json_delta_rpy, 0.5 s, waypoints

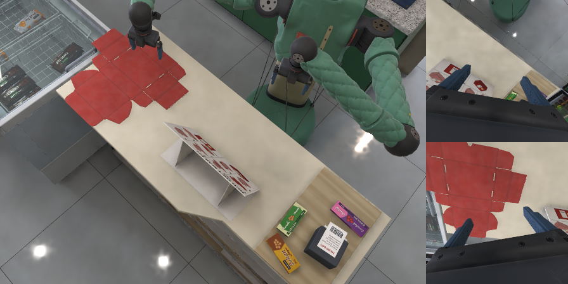R 554 -628 275, 0 0 -100, 0 100 0, 110. L 542 -38 356, 0 0 -100, 0 100 0, 110. Base. Camera 1393 -70 1499, -41 -11 -90, -37 93 5

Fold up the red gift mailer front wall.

{"right": {"position": {"x": 0.2, "y": -2.8, "z": -1.4}, "rotation": {"roll": 0.1, "pitch": 0.0, "yaw": 0.0}}, "left": {"position": {"x": 0.2, "y": -3.1, "z": -0.1}, "rotation": {"roll": 0.1, "pitch": 0.0, "yaw": 0.0}}, "base": {"forward": -3.5, "left": -47.8, "turn_left": -0.9}}
